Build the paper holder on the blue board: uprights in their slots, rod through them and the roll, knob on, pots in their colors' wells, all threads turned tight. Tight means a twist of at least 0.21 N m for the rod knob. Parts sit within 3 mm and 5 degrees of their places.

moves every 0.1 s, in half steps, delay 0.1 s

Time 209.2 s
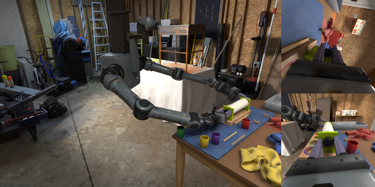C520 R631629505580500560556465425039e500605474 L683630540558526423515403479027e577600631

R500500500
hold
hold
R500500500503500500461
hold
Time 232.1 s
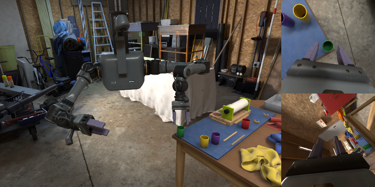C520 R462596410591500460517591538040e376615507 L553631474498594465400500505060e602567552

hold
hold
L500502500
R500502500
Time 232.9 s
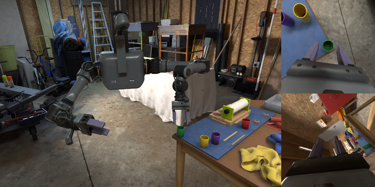C520 R462596409591500459517591538040e376612508 L553632474498594465400500505060e602565551

Re501476507 Le500476500
Re504474507 Le500476500
Re504474507 L500500500e499476498
R500500500e502476506 Le499478498
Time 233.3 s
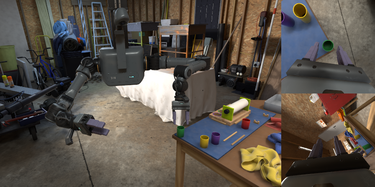C520 R462596409591500459517591538040e376607510 L553632474498594465400500505060e602559551

Re501480504 L500498500500500500500e499482498
Re503486503 Le499486498
R500498500
R500498500
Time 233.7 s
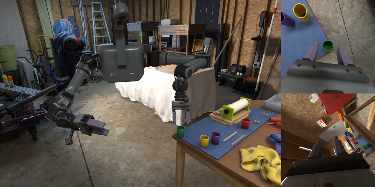C520 R462597410591500459517591538040e377603510 L553631474498594466400500505060e602556551

hold
hold
hold
L502498499
hold
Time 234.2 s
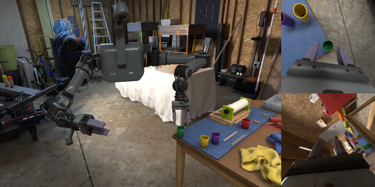C520 R462596410591500459517591538040e377604510 L553631474498594466400500505060e602556551

hold
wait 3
L499522498
L497542497501500502500
L497544497
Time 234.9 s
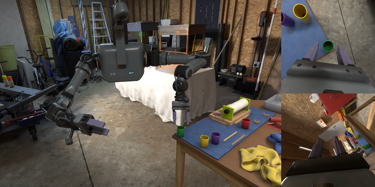C520 R462596409591500459517591538040e377604510 L553635473498594466400500505060e602558551

L499538496
L500524497
hold
hold
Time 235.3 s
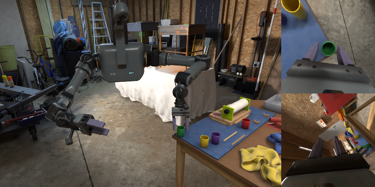C520 R462596410591500459517591538040e377604510 L553641473498594466400499505060e602560550

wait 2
L500500500500500500460
L500500500500500500460
L500500500500500500460
L500500500500500500460
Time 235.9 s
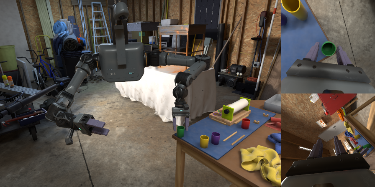C520 R462596410591500459517591538040e377604510 L553641473498594466400499505043e602560550

L500500500500500500460
L500500500500500500490
L500500500500500500490
L500500500500500500490
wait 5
L500474500
L503450503
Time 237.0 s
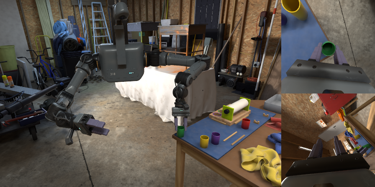C520 R462596410591500459517591538040e377604510 L553639473498594466400499505040e602559550

L521440514502492499500
L544442529503484500500
L565456545503478500500
L580474556506474501500
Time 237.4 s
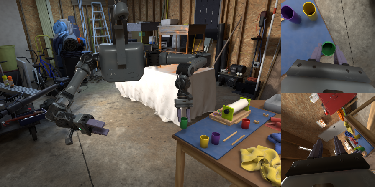C520 R462596409591500459517591538040e377604510 L562627479501594467400499494040e605555559

L585482560506470501500
L585484557503470500500
L585488557502470499500
L587490558502470499500
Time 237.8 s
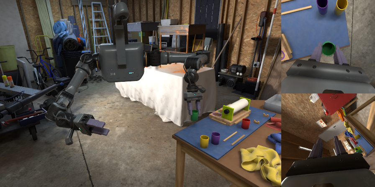C520 R462596409591500459517591538040e377604510 L580624492508595470404499472040e609555576

L586492561503470500500
L586492561502468499500
L587494558502468499500
L587496558502470499500
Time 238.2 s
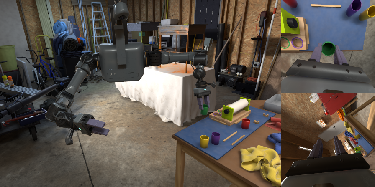C520 R462596410591500459517591538040e377604510 L600622506515595474414500450040e610555593

L587498558499470498500
L585500560497470497500e488488564
L585502560497470497500e486476558
L585504560499470498500e485464551
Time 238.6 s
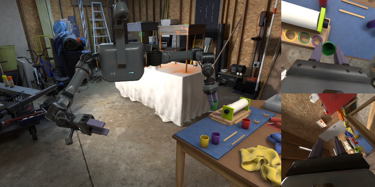C520 R462596410591500459517591538040e377603510 L619622519522595477428500431040e607552607

L584506558497470497500e484460544
L577506553497472497500
R500498500 L560506539497480497500
L541508528497486497500
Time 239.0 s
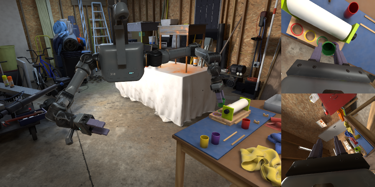C520 R462596410591500459517591538040e377604510 L635623531527594481443500418040e604546615

L521506516
L505502503500498500500
hold
hold
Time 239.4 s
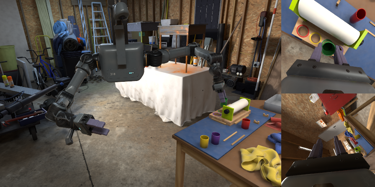C520 R462596410591500459517591538040e377604510 L638624533529594481446500416040e604546616

hold
hold
L500518500
L497538500
L497544500
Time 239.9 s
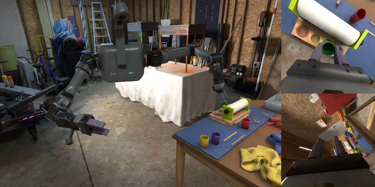C520 R462596410591500459517591538040e377604510 L638627533529594482446500416040e604546615

L497542500
L500536500
L500530500
L500526500
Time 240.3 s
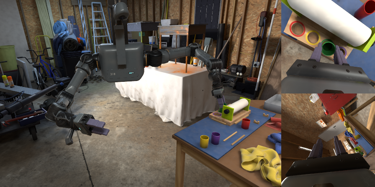C520 R462596410591500459517591538040e377604510 L637636533529594482446500416040e605547614

L500522500
L500514500
hold
hold
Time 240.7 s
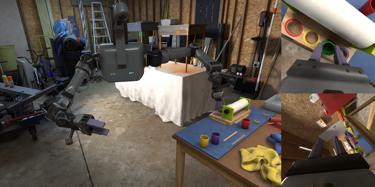C520 R462596410591500459517591538040e377604510 L638639533528594481446500416040e605547613

L498502501500500500513
hold
hold
hold
L500502500
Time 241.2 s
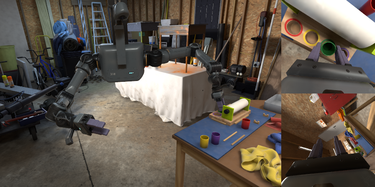C520 R462596410591500459517591538040e377604510 L637640533528594481446500416053e605547613

hold
hold
hold
L497480500
L496458501e496500514
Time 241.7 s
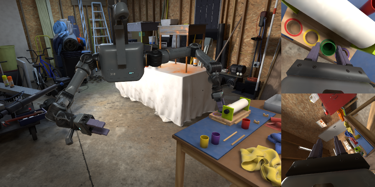C520 R462596410591500459517591538040e377604510 L637638533528594481446500416053e605547614

L495440504e494498518
L494428505e492492519
L495424504e495490512
L500430503e495478504
